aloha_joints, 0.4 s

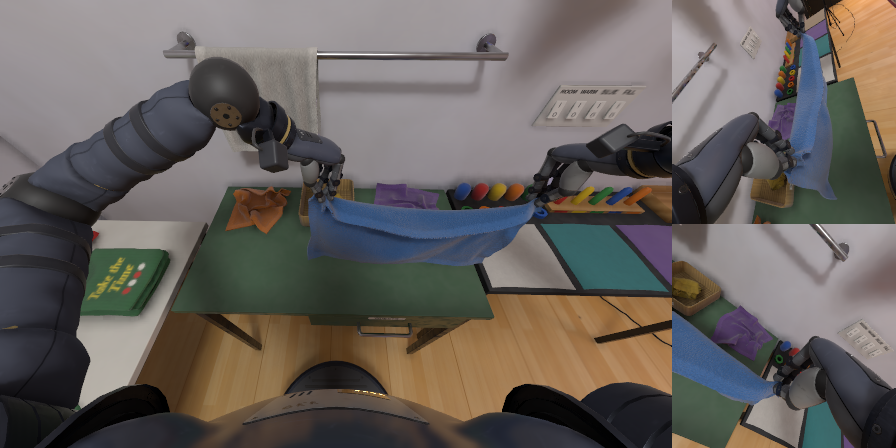R joints 118 93 -97 127 80 -77 36, 430 -384 1152, 1 0 -100, 100 -2 1, 0, tips 14 35 124, 22 50 125, 5 47 126, -13 47 122, -28 49 109. L joints 81 36 -62 120 83 -76 18, 438 20 1152, 1 -3 -100, -45 89 -3, 0, tips 19 -38 126, 23 -54 127, 5 -51 127, -13 -47 122, -28 -49 109. Torso joints 752. Base. Head 0 52. Camera 125 0 1456, 62 0 -79, 0 -100 0
[1.417, 0.632, -1.082, 2.087, 1.444, -1.331, 0.320, 0.00, 0.019, -0.038, 0.126, 0.023, -0.054, 0.127, 0.005, -0.051, 0.127, -0.013, -0.047, 0.122, -0.028, -0.049, 0.109, 2.060, 1.622, -1.699, 2.221, 1.388, -1.339, 0.635, 0.00, 0.014, 0.035, 0.124, 0.022, 0.050, 0.125, 0.005, 0.047, 0.126, -0.013, 0.047, 0.122, -0.028, 0.049, 0.109, 0.752, 0.000, 0.000, 0.000, -0.001, 0.907]

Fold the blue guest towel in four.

[1.409, 0.621, -1.085, 2.020, 1.445, -1.321, 0.258, 0.00, 0.020, -0.077, 0.105, 0.018, -0.030, 0.115, 0.004, -0.039, 0.120, -0.013, -0.047, 0.122, -0.028, -0.049, 0.109, 2.032, 1.595, -1.711, 2.188, 1.347, -1.275, 0.643, 0.00, 0.019, 0.070, 0.107, 0.018, 0.028, 0.115, 0.005, 0.036, 0.120, -0.013, 0.048, 0.122, -0.028, 0.049, 0.109, 0.752, 0.000, 0.000, 0.000, 0.001, 0.907]
